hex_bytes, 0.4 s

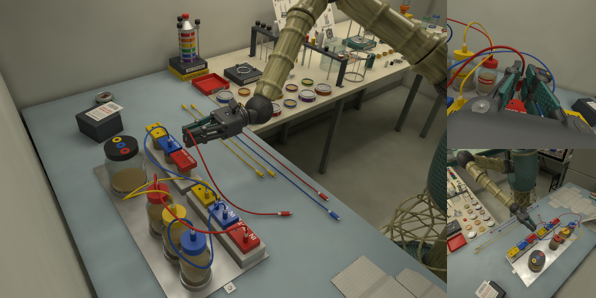R -84 542 731, -85 2 -53, -53 -3 85, 11. Camera 737, 1 63 78, 100 -1 0

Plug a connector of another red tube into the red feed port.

75A7FB893856817825FF2
